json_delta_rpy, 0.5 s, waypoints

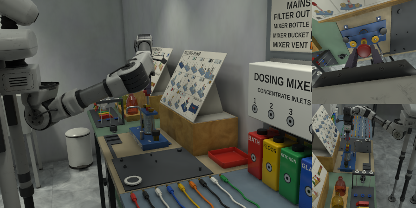R 688 179 233, 0 0 -100, 0 -100 0, 38. Base. Camera 315 -1135 485, 29 93 -23, 95 -31 -5

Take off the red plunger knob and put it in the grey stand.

{"arm": {"position": {"x": -6.9, "y": -12.9, "z": 55.9}, "rotation": {"roll": 0.0, "pitch": -0.1, "yaw": 0.0}, "grip": 0.00}}
